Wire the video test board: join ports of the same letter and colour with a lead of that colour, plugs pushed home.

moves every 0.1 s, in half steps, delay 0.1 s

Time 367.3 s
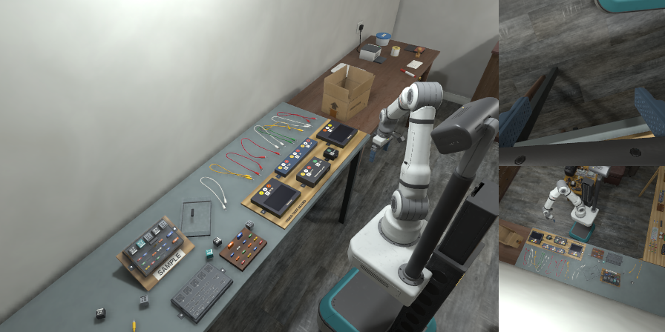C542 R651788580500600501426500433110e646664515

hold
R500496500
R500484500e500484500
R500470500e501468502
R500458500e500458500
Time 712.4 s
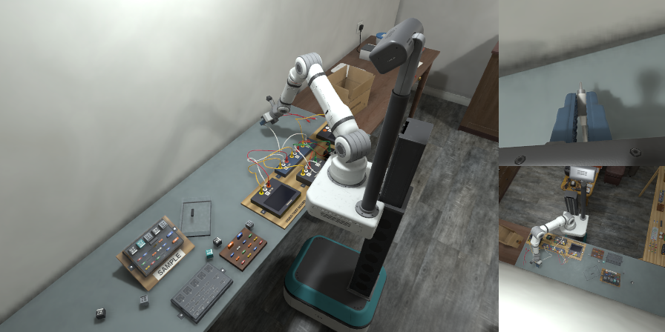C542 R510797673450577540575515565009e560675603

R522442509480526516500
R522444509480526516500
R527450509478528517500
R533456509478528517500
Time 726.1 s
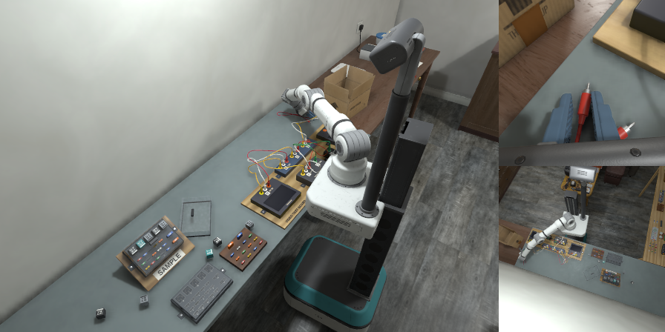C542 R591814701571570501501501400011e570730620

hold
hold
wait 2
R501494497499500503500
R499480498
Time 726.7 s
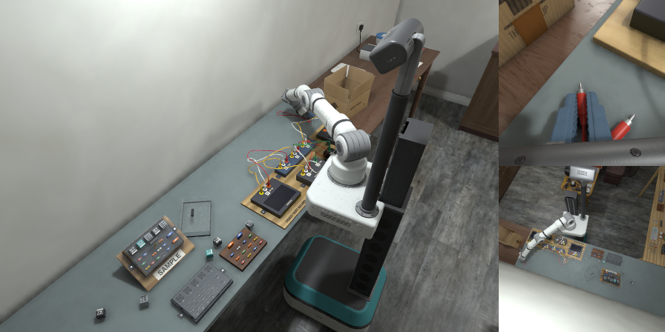C542 R591814701571570501501500400009e570729621

R496454500499500503500
R487434500500500504500
R475418501500500511500
R466410500499498513500
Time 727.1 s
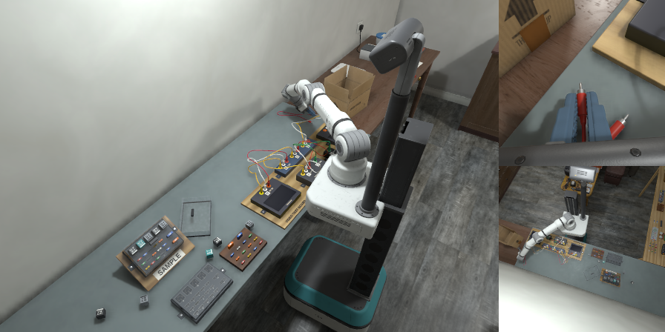C542 R589803701569573501501500400009e570716620

R461408499497498516500
R461410498498500518500
R460410496498500518500
R458410490499500515500
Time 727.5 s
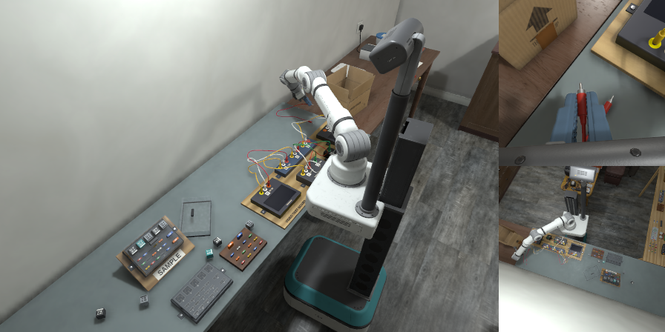C542 R581783700559581501502499400009e569699617

R456410486499500515500
R455410483498500518500
R455408483498500518500
R455410483498500518500
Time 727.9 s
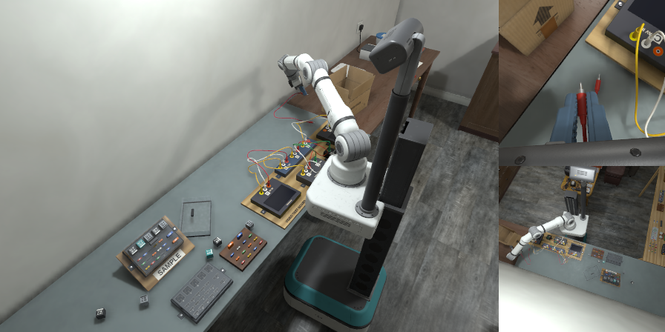C542 R571764697549587500503499400009e569684611

R455410483498500518500
R455410483498500518500
R454412481498498518500
R451414478498498518500
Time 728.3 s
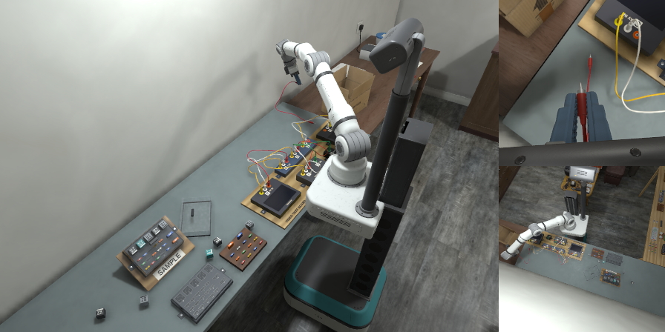C542 R561744693537593500503498400009e568674606

R447416473497500516500
R446418469497500516500
R444422465498500518500
R442422464498500518500
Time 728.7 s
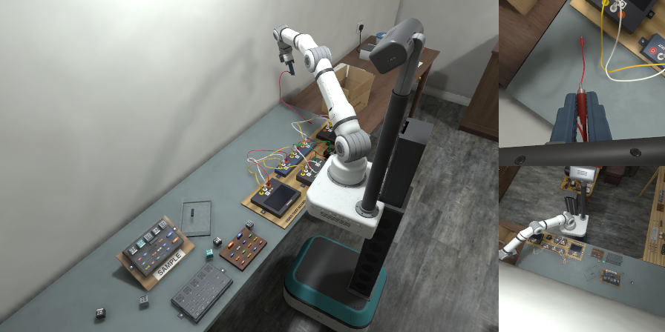C542 R550726687525597499504497400009e567666600

R439424463500500517500
R439430461498500518500
R436438454498498518500
R432444450498498518500
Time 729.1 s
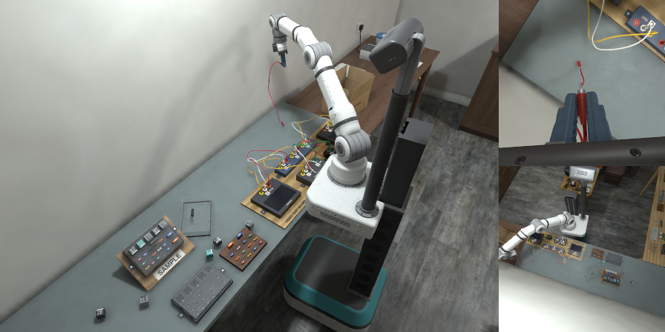C542 R537710679512599498505497400009e565659594

R432454449498500518500
R437472451498500518500
R447506456498500518500
R459536460498500518500
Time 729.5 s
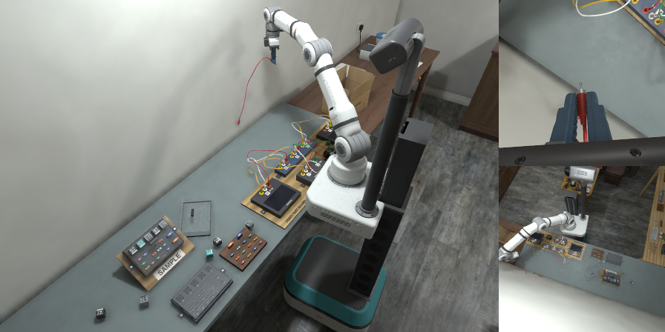C542 R522703668499600497506497400009e564652586

R478564463498498518500
R496580467500498517500
R519584470500500517500
R536582472500500517500
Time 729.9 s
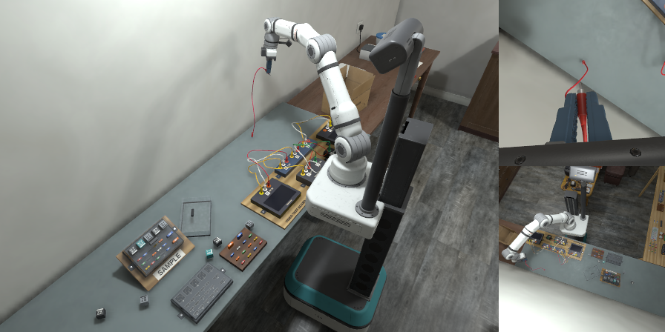C542 R519718660487599497508498400009e569646580

R548580474497500516500
R552580472497498516500
R552580472499498515500
R553578472500500517500
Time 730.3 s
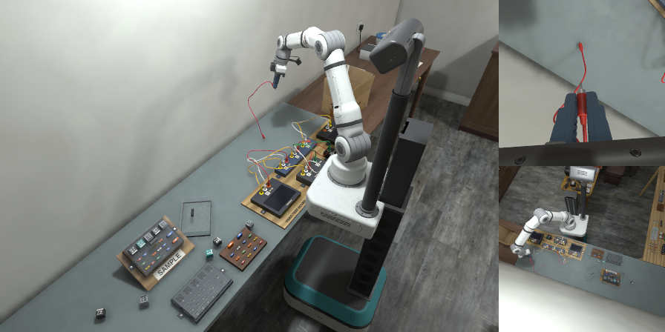C542 R529736655474597495509497400009e576642578

R556574473498500518500
R560570473497500516500
R567564475499498515500
R573556473499498515500
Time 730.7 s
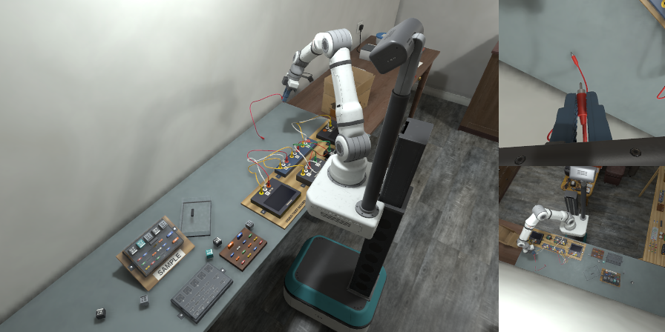C542 R541751649462593494509498400009e583642580

R578552473499500515500
R578550473499500515500
R578550473499498515500
R578548473497498516500
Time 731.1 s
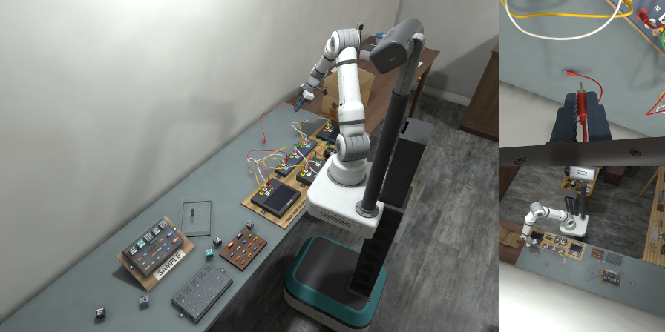C542 R558763643452587494510499400009e593644584

R578546475497498516500
R575544478499500515500
R564552483499500515500
R546562487499498515500
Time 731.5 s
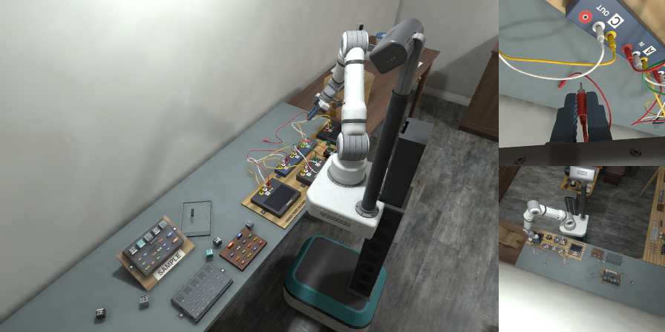C542 R574773638441581493511499401009e604651592

R522574492499498515500
R500578496499500513500
R485568495498500511500
R478552493500500511500
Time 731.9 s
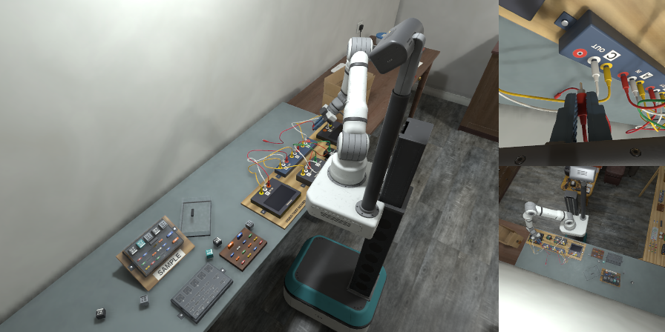C542 R578789636433574491512499401009e610664603

R478534493
R485518495500500504500
R493506498
hold
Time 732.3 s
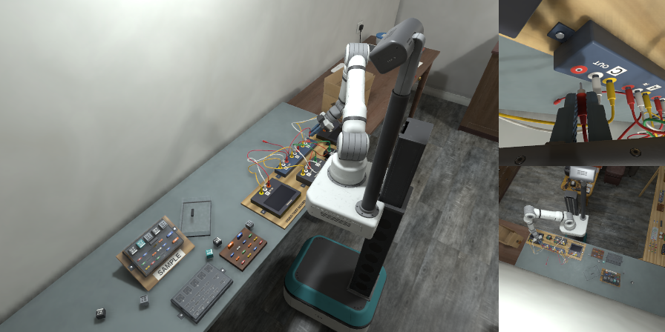C542 R574796635429570491512499401009e610669606

R500500500
hold
hold
R498506501
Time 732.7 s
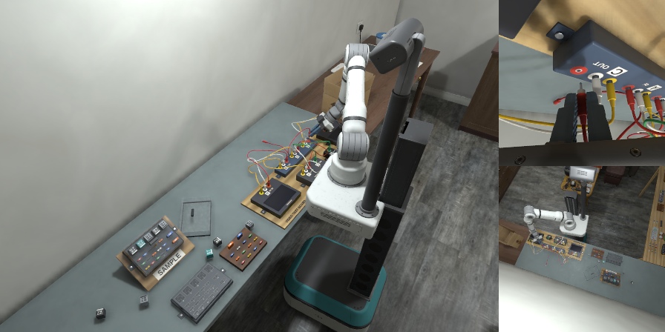C542 R574796635429570491512499401009e610669606

R496514500
R494514500
R496510501
R498510501
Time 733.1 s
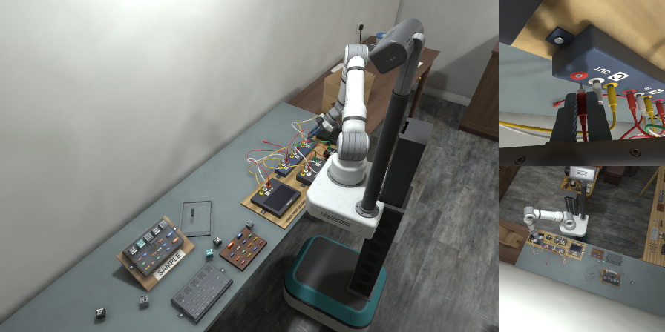C542 R573798635429570491512499401009e609671608

R500512500
R500514500
R500514500
R500516500
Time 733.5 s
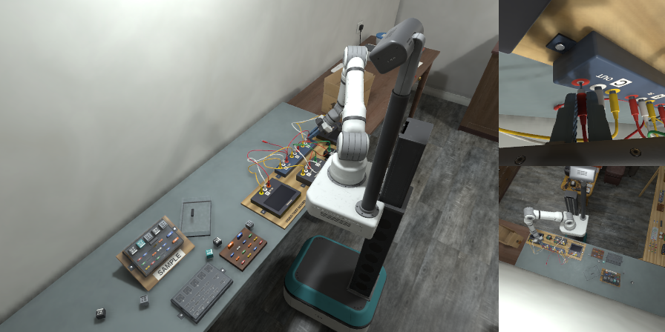C542 R573800635429570491512499401009e610673609

R497522499
R496522500
R496526500
R496530500
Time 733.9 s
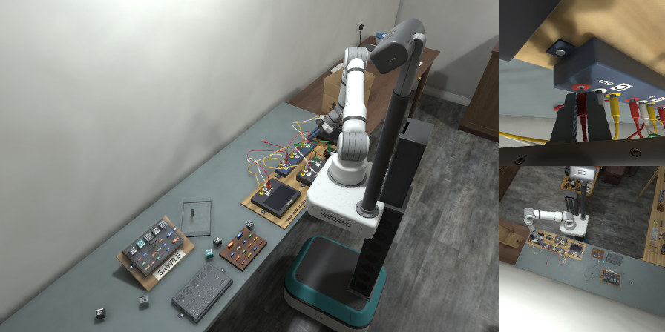C542 R573802635428569491512500401009e610675610

R495530498
R495528498
hold
hold
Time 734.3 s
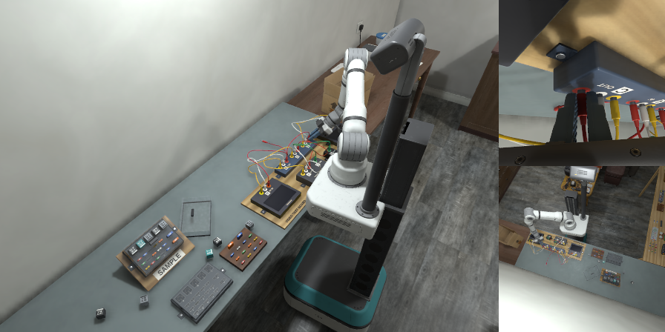C542 R573803635427568491512500401009e610676611

R497516499
R499504498499500492510
R500502500500500494509
hold
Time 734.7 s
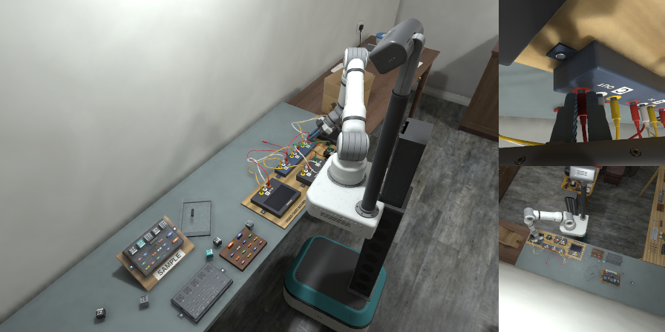C542 R573803635429570491512500401017e610675610

hold
R502498499
R506492500
R515484501
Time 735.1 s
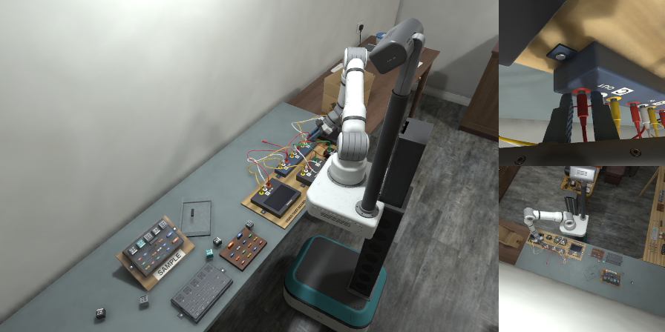C542 R574802635429570491512500401018e610674610

R529470502
R536460506501496497500
R532456505505490492500
R523458504510486488500
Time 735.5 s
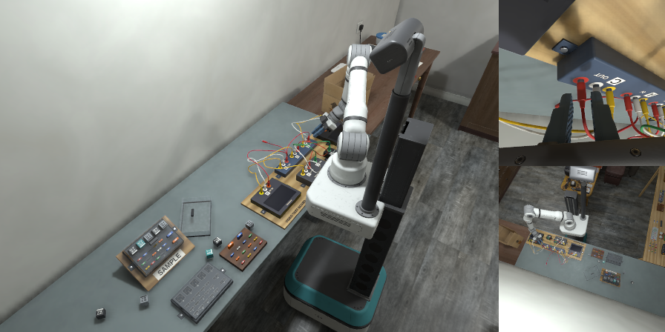C542 R580794636432572490515501401018e613667605

R509462501513482484500
R502464499515476482520
R498464501516474479500
R496466501518474478500
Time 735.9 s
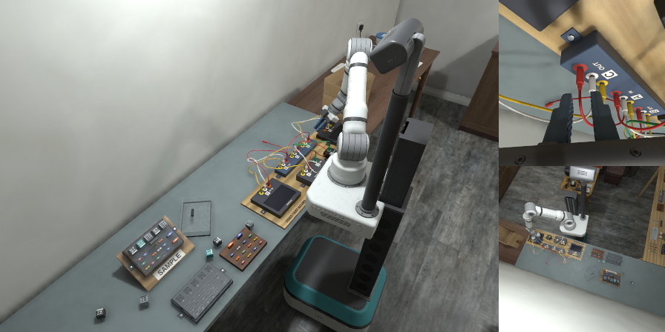C542 R582786636444582489532508405027e607658598

R496466501519474478500
R496464501520474480500
R496464501518474480500
R496466500518476480500
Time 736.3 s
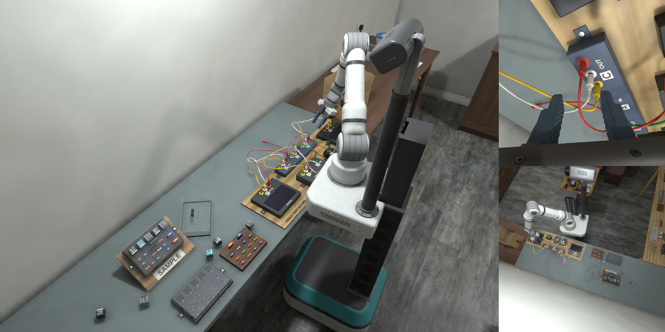C542 R581779637457590491549515414038e602650592

R492470501518476480500
R488474502519474482500
R481484505517472483500
R474492505515470484500
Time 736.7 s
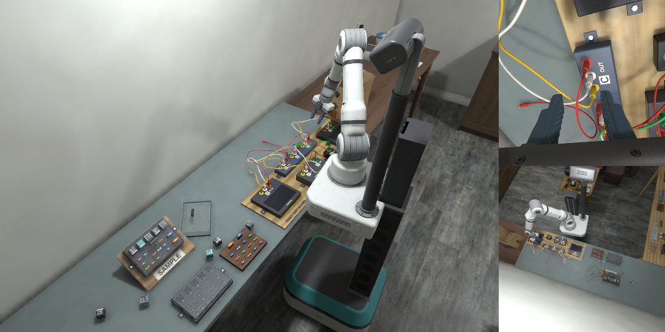C542 R578773637474596498569518429038e595643582

R468496506513470484500
R465498504514470486500
R465500504516468486500
R463502505517468487500
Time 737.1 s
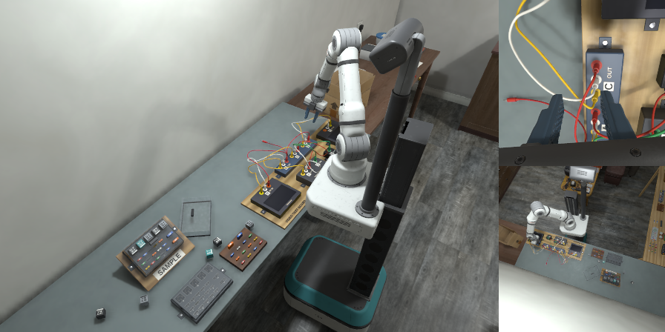C542 R571773638485599504585515449038e588641580

R462500506515468488500
R462500506515468488500
R462500506517468489500
R461500504518468491500
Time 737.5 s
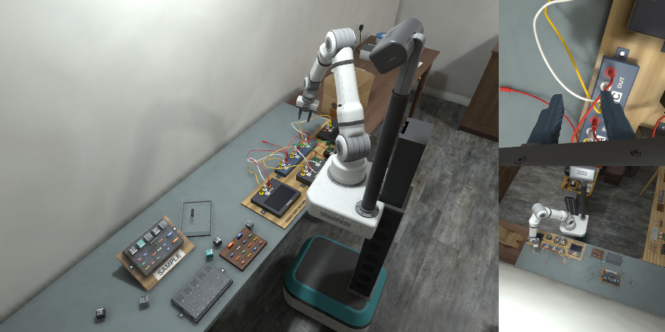C542 R562773640492599513596512473038e582641578

R461498504516468492500
R461500504516468492500
R460500506517468494500
R457500505517466494500
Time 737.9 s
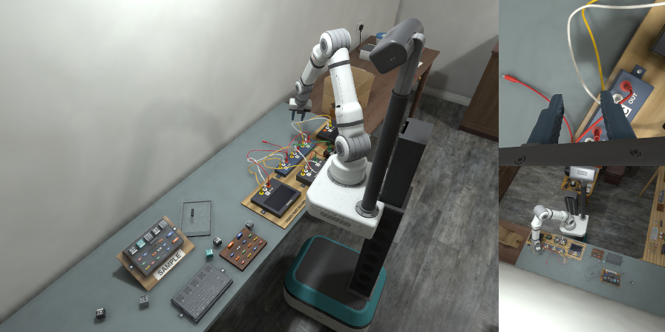C542 R554773641493597524600508498038e577641576

R457500505515466494500
R457502505516468496500
R455502506516468498500
R455502504516466498500
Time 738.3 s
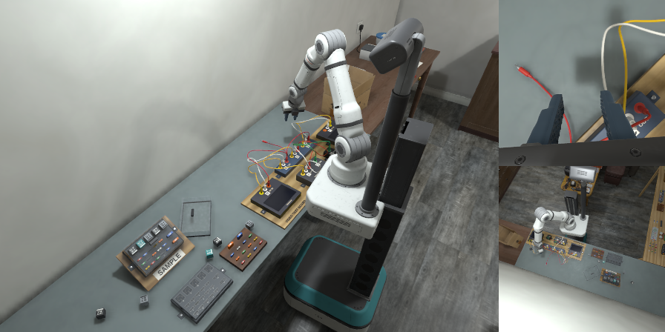C542 R545773642490594532598503520038e573641575

R456504503515466499500
R457510505513466500500
R458518507511466502500
R456524508511466502500
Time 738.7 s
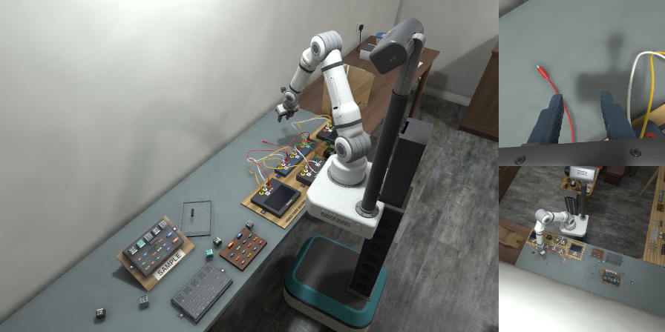C542 R535775643480590539588499548038e569644577

R455526506510466503500
R455526506510464505500
R455526506510464505500
R454528509509464507500
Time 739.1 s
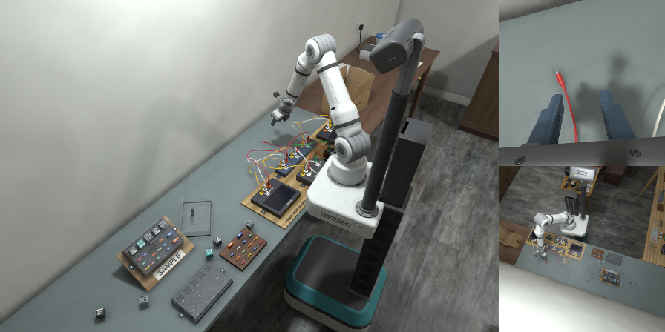C542 R525781645468586539572496569038e565649582

R453528507507464508500
R456528508507464508500
R460530506505464509500
R463534505503466509500
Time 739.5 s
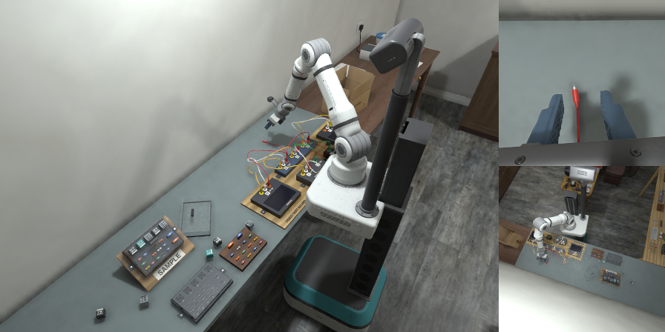C542 R515787646454582532551495586038e562657589

R475544503502466510500
R485552501500466511500
R494554500498468511500
R497550499497470510500
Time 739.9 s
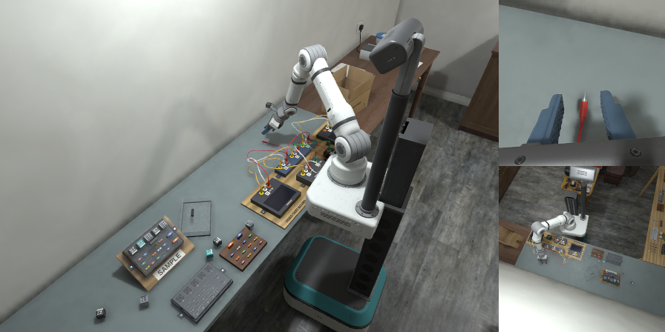C542 R511798647441578519528498596038e562668599

R501538497498478505500
R501524497499486503500
R502510499499494503500
hold
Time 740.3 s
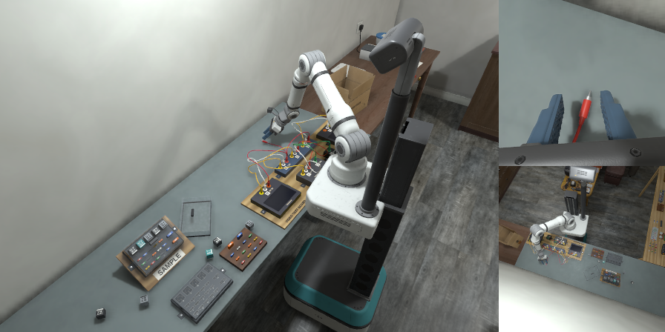C542 R511804647437577511517500599038e563675604

hold
hold
R497508499500498500488
R496520500
R496530500500496500500
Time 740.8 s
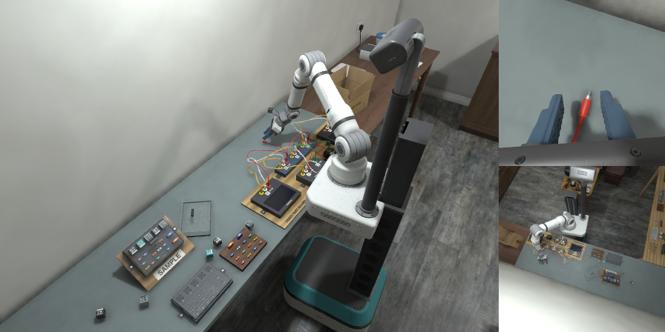C542 R511805646437577510516500599035e562677605

R496534500
R497532499
R500524500
R500516500
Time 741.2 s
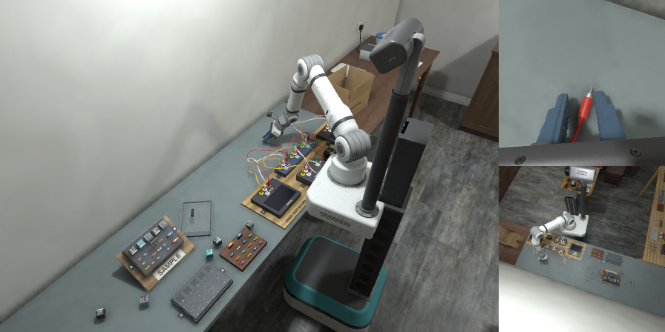C542 R510812646437577509514500599026e561682608

R500512500
R500508500
hold
R502502499500498500500
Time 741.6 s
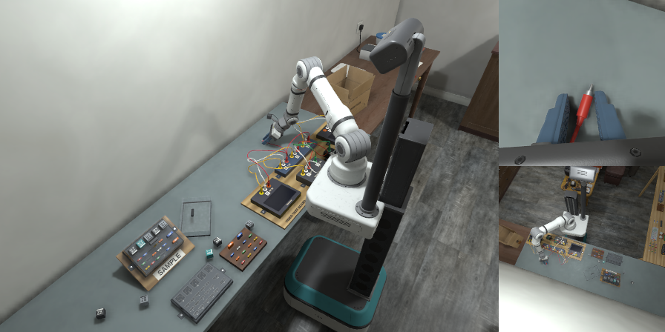C542 R510814647436577509514500599026e561684608

hold
R500502500500500500500
hold
hold
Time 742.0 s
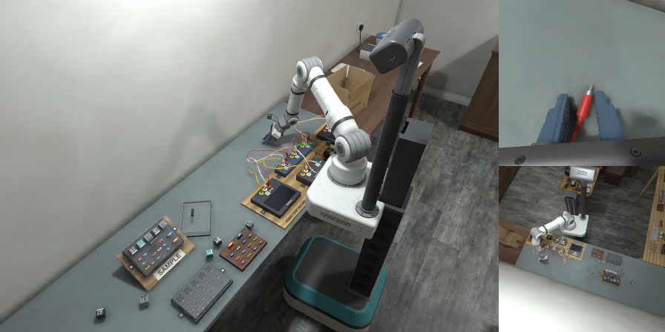C542 R510814647436576509514500599026e561684608

R500502500499500498474
hold
R500502500500500500500
hold
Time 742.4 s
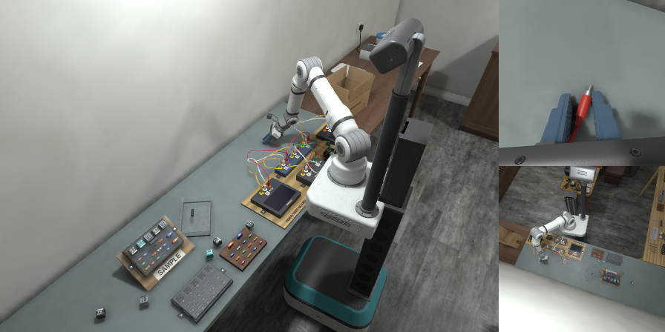C542 R510814647436577509514500599012e561684608

R501502497
hold
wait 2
R501492497
R502480499
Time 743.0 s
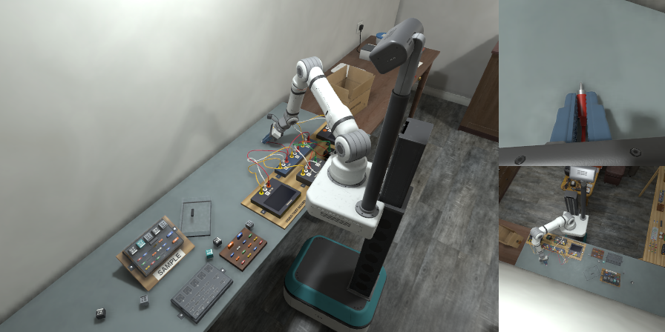C542 R510814647436576509514500599009e561683608

R500460506498506501500
R502446512495512504500
R505438519489518506500
R507438525486524509500
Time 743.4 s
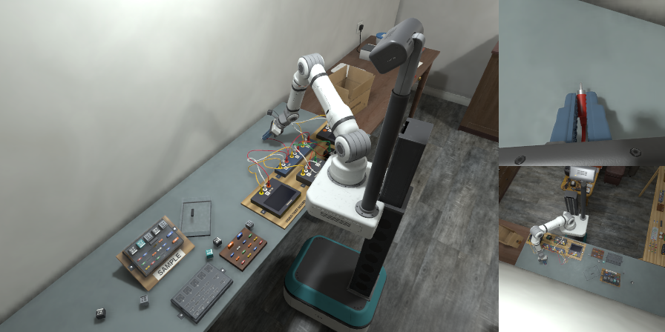C542 R511805648435576511520503598009e564675605

R507440531485530510500
R508440533485532512500
R511438534483530513500
R513440534483530513500
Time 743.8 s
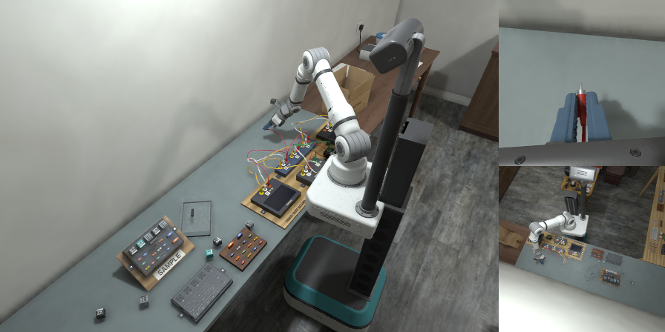C542 R512792655432572517540516590009e568668602

R516448532483530513500
R524456530483530513500
R536464527481530511500
R543472524480532510500
